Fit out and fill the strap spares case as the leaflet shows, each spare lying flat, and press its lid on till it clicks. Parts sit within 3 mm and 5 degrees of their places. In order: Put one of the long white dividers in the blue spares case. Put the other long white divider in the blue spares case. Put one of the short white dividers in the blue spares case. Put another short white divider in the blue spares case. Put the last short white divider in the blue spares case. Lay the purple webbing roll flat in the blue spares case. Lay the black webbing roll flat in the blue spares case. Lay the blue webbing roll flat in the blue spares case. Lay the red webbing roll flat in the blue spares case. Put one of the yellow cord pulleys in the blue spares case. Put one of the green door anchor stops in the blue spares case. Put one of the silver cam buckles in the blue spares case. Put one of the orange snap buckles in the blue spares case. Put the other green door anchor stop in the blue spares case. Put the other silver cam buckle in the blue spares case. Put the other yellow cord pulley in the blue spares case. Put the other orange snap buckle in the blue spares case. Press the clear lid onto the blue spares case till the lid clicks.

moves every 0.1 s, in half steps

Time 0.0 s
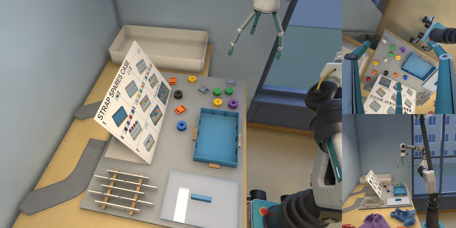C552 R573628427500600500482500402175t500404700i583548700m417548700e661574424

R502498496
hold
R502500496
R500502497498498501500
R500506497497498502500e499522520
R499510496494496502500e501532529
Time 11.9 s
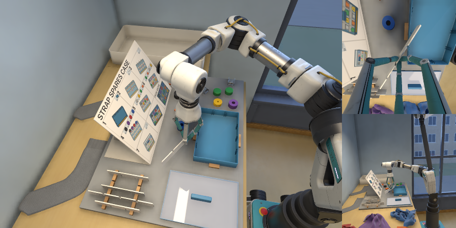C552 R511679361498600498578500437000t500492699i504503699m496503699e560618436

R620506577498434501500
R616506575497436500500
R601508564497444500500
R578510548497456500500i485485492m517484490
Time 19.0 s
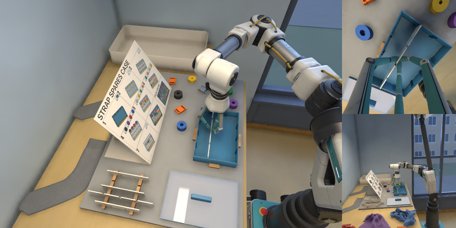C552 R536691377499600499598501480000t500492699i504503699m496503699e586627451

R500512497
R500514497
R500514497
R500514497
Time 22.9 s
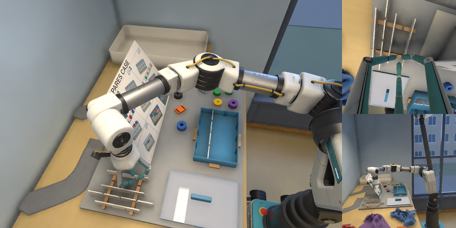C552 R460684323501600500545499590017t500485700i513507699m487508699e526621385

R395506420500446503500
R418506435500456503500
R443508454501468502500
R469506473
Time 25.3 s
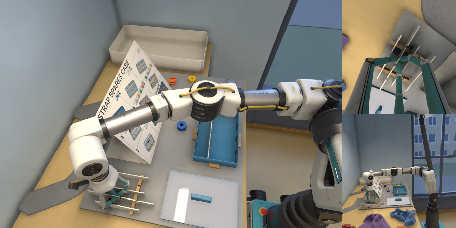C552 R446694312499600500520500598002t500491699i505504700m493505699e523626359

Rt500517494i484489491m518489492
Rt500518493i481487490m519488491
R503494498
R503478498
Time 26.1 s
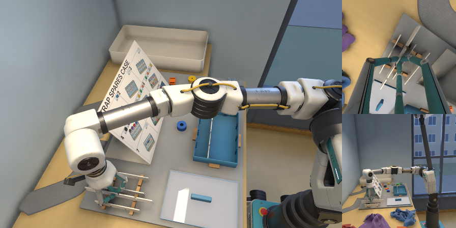C552 R446685312499600500520500598000t500493699i504504699m495504698e523622358

R540448518500482500500i483486491
R571464538500468500500
R600476555500458500500
R620484567499448498500
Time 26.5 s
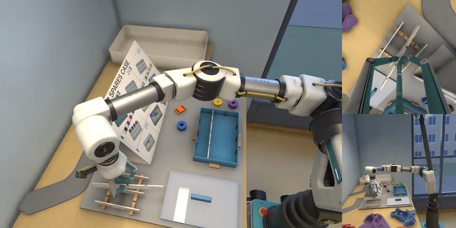C552 R457679318499600500503500600000t500493699i504504699m495504698e524619373

R633488571500444497500
R635490571500442497500
R635492571500440497500m516488492
R635492571500440497500
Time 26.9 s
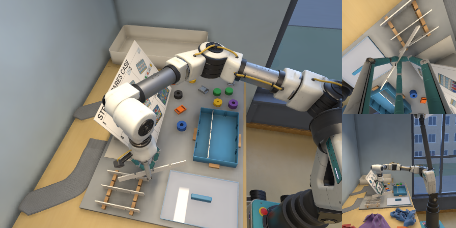C552 R477678330498600500472500596000t500493699i504504699m495504698e530619397

R635496571500440497500
R635498571502440496500i483485490
R635498571502440496500e565510603
R634500569502440496500e569510598
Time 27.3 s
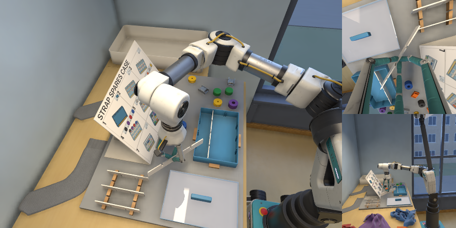C552 R498678341499600500442499582000t500493699i504503699m495504698e540621416

R634500569504442495500e573508593
R634502569504442495500
R633502571504442495500
R633506571504440495500
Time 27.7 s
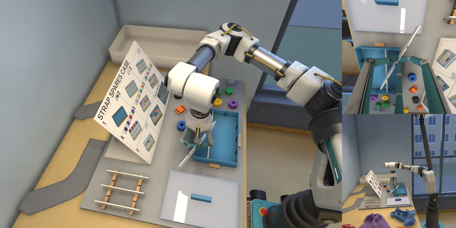C552 R519678353500600502420499559000t500493699i504503699m495504698e552622430

R633506571505440497500
R630506567505442497500i484484491m516487492
R622506563505446497500e596514567
R602508551504456495500e585512555
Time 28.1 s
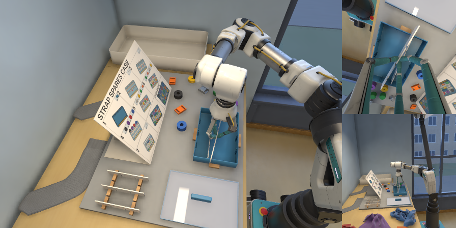C552 R539680364500600504405498532000t500493699i504503699m496503698e566624442

R575510538504468495500e568508541
R544506521502480496500e543506523
R523504508e524506513
hold
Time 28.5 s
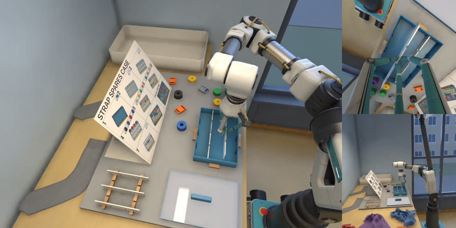C552 R547681368501600505402500521000t500493699i504503699m496503698e574625446

hold
hold
hold
R499498496
R498502497502504499500
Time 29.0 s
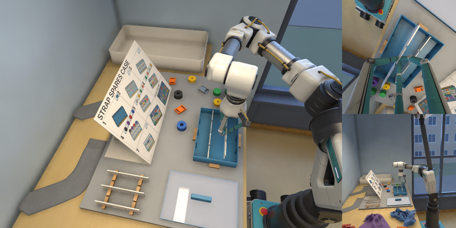C552 R547681368501600505402500520000t500493699i504503699m496503698e574625446

R497506495
R499510496502504499500
R501512494
R501512494
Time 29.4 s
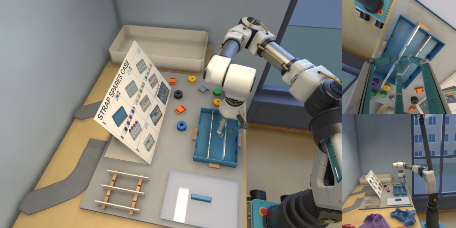C552 R546683368502600506403501522000t500493699i504503699m496503698e573626446

R500512493
R500512493
R501512494
R502512496498500501500i485484491m515487492
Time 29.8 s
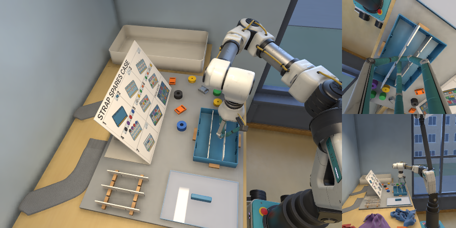C552 R546685367502600506403501522000t500493699i504503699m495503698e572627445

R503512498
R502512499496500501500
R502512499496500501500
R501512502496500501500
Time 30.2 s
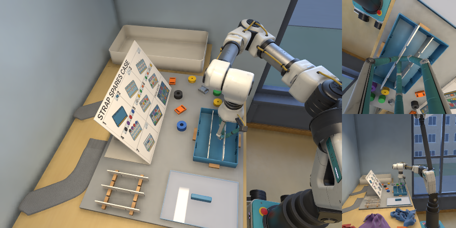C552 R546688367502600504403501522000t500492699i504503699m495503698e574628447

R502512503494500502500
R504512502
R503512500
R502512499498500501500
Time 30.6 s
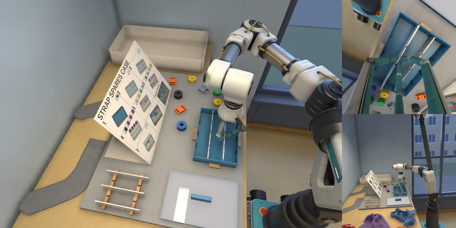C552 R546690368501600501402501522000t500492699i504503699m496503698e577630448

R502512499
R502512499
R502512499
R500512497
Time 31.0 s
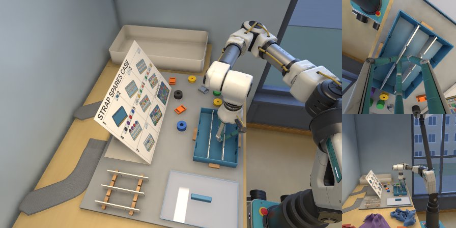C552 R546692368501600501403500522000t500492699i504503699m496503698e578631448

R500510497t501517493i485483491m514488492
hold
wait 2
Rt500509497i493492496m507494497
Rt500501500i500500501m500500501
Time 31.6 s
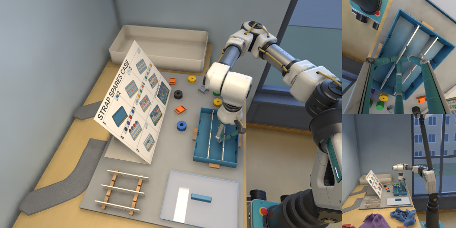C552 R546693368501600501403500522000t500492699i504502699m495503698e578632449

Rt500499500i501500500m499500500
Rt500499500i501500500m499500500
Rt500498499i502500499m498500499
Rt500498500i503501500m498501500
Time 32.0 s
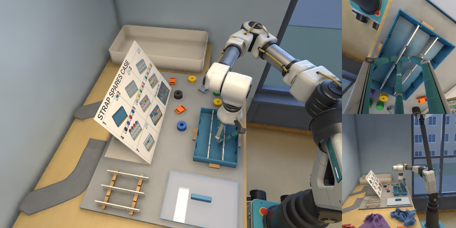C552 R546693368501600501403500522004t500489699i506504699m494504699e578632449

Rt500495500i507504500m494503500
hold
Rt500498500
Rm498501501
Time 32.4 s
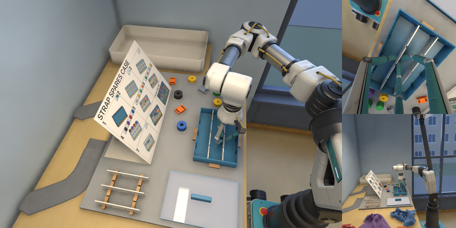C552 R546694368501600501403500522016t500485699i513507699m488507699e578632449

R502486499
R503462498
R490448490500506500500
R468444476500518500500
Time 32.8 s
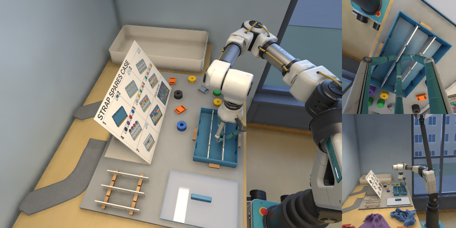C552 R546690368500600501403500523017t500485699i513508699m487508700e577630448

R437456459500532500500e439476465
R410470441500546500500e416478449
R392482429500556500500e405480437
R383490423500562500500
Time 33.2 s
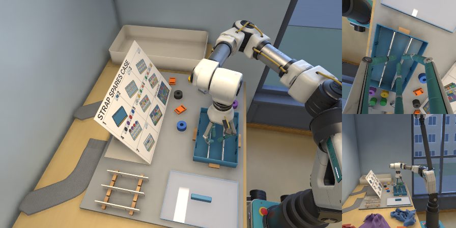C552 R534684360501600500410501543017t500485699i513508699m487508700e565627441

R377492422500564503500
R378492420500566503500
R378492420500564503500
R378492420500564503500
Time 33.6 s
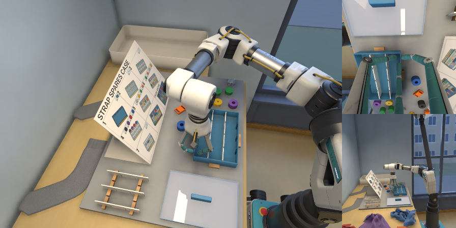C552 R514683348501600500430501572017t500485699i513508699m487508700e549625428

R377492422500566503500
R375492426501570504500
R374494435501570504500
R369496445501568502500
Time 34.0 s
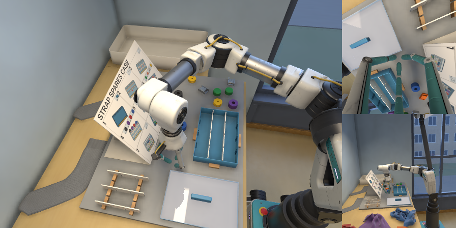C552 R494682337501600500461501592017t500485699i513508699m487508700e538623413

R364500459501564502500
R361504473500560503500
R360508486500558503500
R364510495501556504500
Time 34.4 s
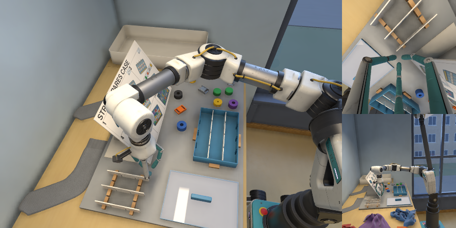C552 R472683332501600500495501600017t500485699i513508699m487508700e530622398

R380512499501548502500
R407512499502538503500
R440510501501524504500
R470506502501514504500
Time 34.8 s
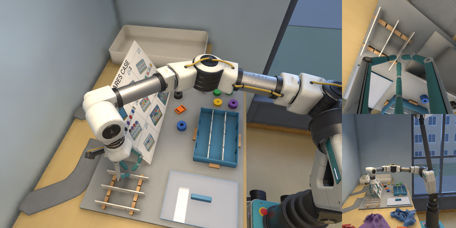C552 R455685332501600500518500598017t500485699i513508699m487508700e526623385

hold
hold
hold
hold
R502510496
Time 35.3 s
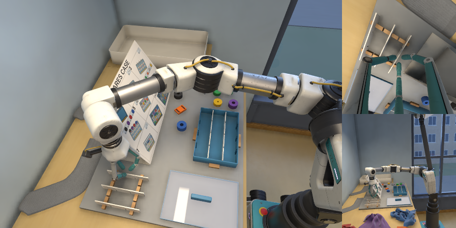C552 R454686332500600500521500598017t500485699i513508699m487508700e526623385

R502522496
R502532496
R502534499
R502532499
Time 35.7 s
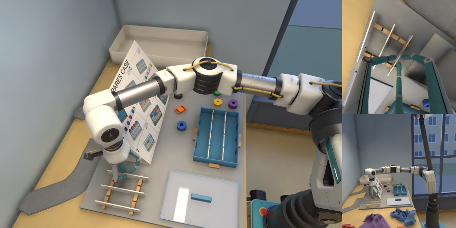C552 R454690332500600500520500598017t500485699i513508699m487508700e526625385

R502528499
R503520498
hold
hold
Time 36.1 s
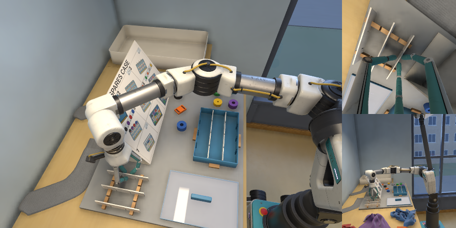C552 R454694332500600500520500598017t500485699i513508699m487508700e526627386

Rt500502500i498499500m503498500
Rt500504500i496498500m505497500
Rt500504500i496498500
Rt500504500i496498500m505497500
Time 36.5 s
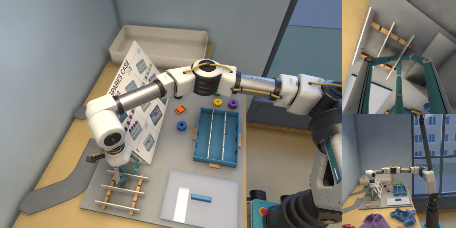C552 R454694332500600500520500598009t500489699i510506699m491505700e526627386

Rt500504500i496498500m505497500
Rt500505500i496498500m505497500
Rt500499500i496497500m505497499
Rt500502499i499498499m503497498
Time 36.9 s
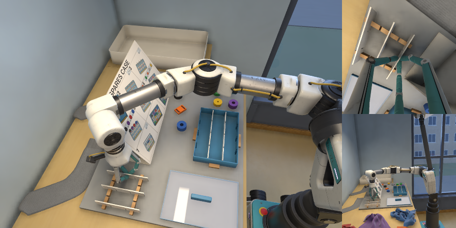C552 R454694332500600500520500598003t500491700i506504700m495504701e526627386

Rt500508497i492494496m510493495
Rt500515494i484491492m517490491
R500494497t500518493i480488490m521487489
R500476497
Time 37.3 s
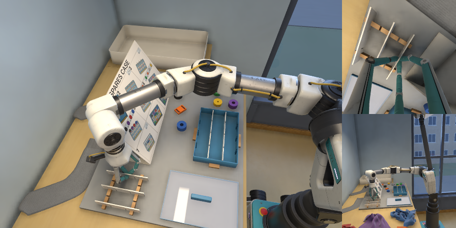C552 R454694332500600500520500598000t500492699i505503699m496503699e526627386

R502456499t500516494
R503438498
R506430498
R524434496
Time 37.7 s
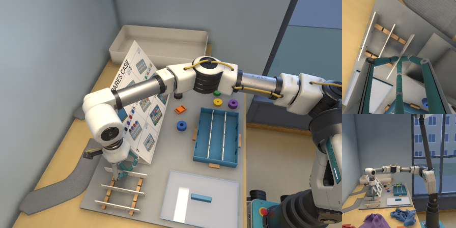C552 R454686332500600500520500598000t500492699i505503699m496503699e526623385

R548444491
R584458487e518478551
R615470486
R637480490
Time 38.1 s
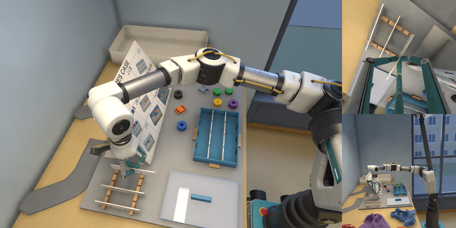C552 R464679330499600500520500598000t500492699i505503699m496503699e528619392

R648486499
R648492516500500497500
R647496531
R644498548
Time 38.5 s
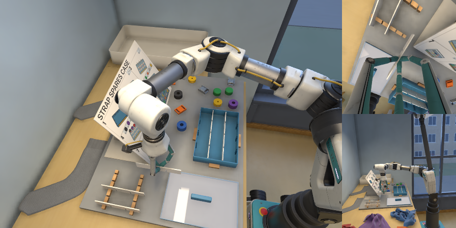C552 R486678332499600500520500598000t500492699i505503699m496503699e535619406

R640502560
R638504567
R635506571
R635506571e580508593
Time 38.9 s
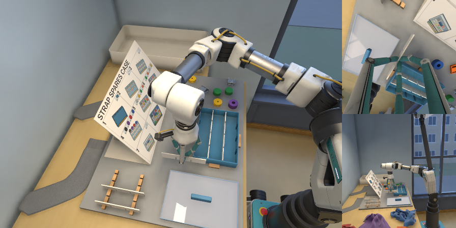C552 R508678342499600500520500598000t500492699i505503699m496503699e545621422

R633506571
R630504567
R624506565
R600510552
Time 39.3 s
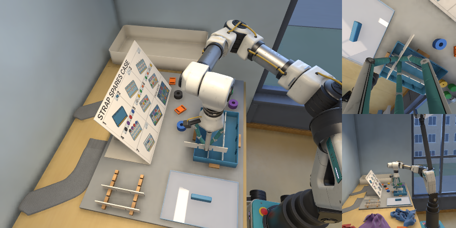C552 R529679353499600500520500598000t500492699i505503699m496503699e558622436

R575512538
R544510521
hold
hold
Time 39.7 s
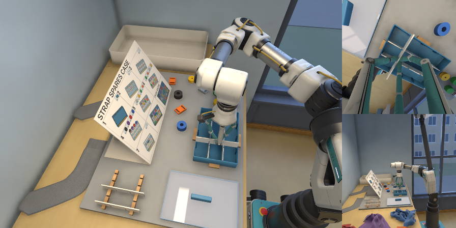C552 R538681359500600500520500598000t500492699i505503699m496503699e566624441

hold
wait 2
R503502498497500500500
R503506498496502501500
R504510499494502502500
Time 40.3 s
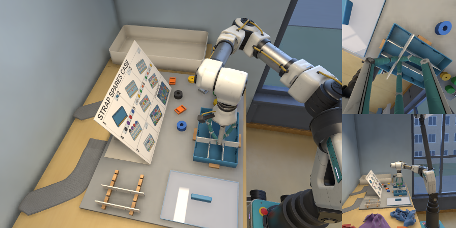C552 R538682359500600499521501598000t500492699i505503699m496503699e566624442

R503512498
R503512498
R502512496
R502512496
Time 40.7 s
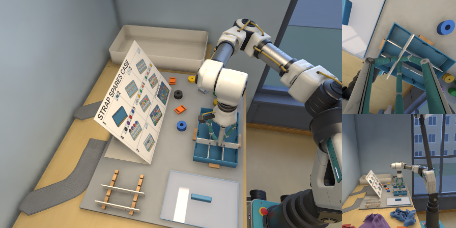C552 R539684358499600497521503598000t500492699i505503699m496503699e568626443

R500512497
R502512499
R502512499
R502512499
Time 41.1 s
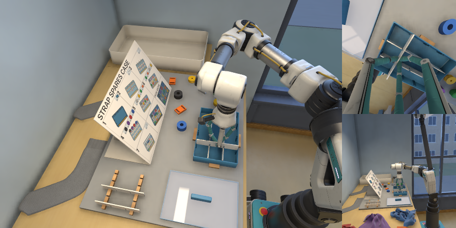C552 R539686359500600497521503598000t500492699i505503699m496503699e568627443

R502514496
R502514496
R502512496
R500512497
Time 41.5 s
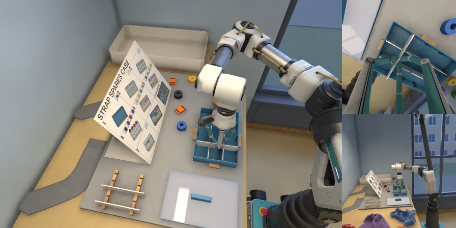C552 R539689358499600497521503598000t500492699i505503699m496503699e568628443

R500512497
R502512499
R502512499
R503512498e509502506
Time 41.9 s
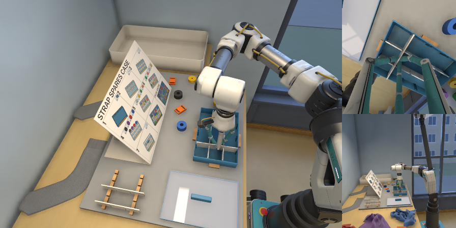C552 R539691358499600497521503598000t500492699i505503699m496503699e568629443

R502512496
R500512497
R500512497
hold
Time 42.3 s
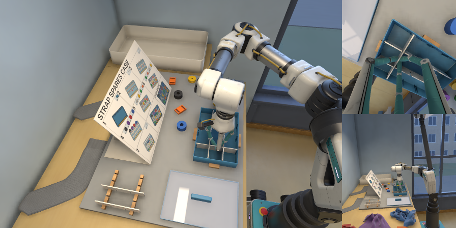C552 R539693358500600497521503598000t500492699i505503698m496503699e568629443

hold
hold
R500498497
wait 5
Rt500510496i488493494m513491494
Rt500502499i497498499m503498499
Rt500499500i501500500m499500500
Rt500499500i501501500m499501500
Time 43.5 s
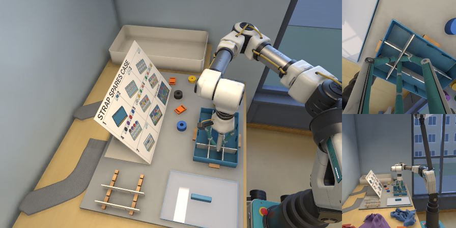C552 R539693358499600497521503598003t500490699i506504699m495504699e568629443

Rt500499500i502501500m499501500
Rt500498500i502501500m498501500
Rt500494500i505502500m493503500
Rm493503500
Rt500498500i504502500m494502500
